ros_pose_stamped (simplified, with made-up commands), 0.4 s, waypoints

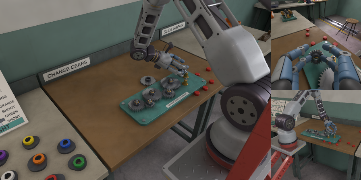R 672 -249 78, -44 -77 -47, -87 50 0, 35, tips 19 -26 146, 18 26 147, -18 20 146, -18 -19 146. Base. Camera 169 477 608, 60 -50 -62, -64 -76 0
pose: {position: {x: 0.6722, y: -0.2490, z: 0.0778}, orientation: {x: 0.428, y: -0.742, z: 0.259, w: 0.447}}
gripper: {position: 0.0351}
thumb: {thumb_x: 0.0187, thumb_y: -0.0255, thumb_z: 0.1464}
index: {index_x: 0.0184, index_y: 0.0256, index_z: 0.1466}
middle: {middle_x: -0.0184, middle_y: 0.0196, middle_z: 0.1456}
ring: {ring_x: -0.0184, ring_y: -0.0193, ring_z: 0.1459}
base: {forward: 0.0000, left: 0.0000, turn_left: 0.000}

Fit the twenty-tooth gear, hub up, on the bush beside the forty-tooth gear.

pose: {position: {x: 0.6767, y: -0.2488, z: 0.0794}, orientation: {x: 0.416, y: -0.785, z: 0.218, w: 0.404}}
gripper: {position: 0.0350}
thumb: {thumb_x: 0.0188, thumb_y: -0.0256, thumb_z: 0.1464}
index: {index_x: 0.0184, index_y: 0.0253, index_z: 0.1466}
middle: {middle_x: -0.0184, middle_y: -0.0046, middle_z: 0.1352}
ring: {ring_x: -0.0184, ring_y: 0.0056, ring_z: 0.1356}
base: {forward: 0.0000, left: 0.0001, turn_left: 0.000}
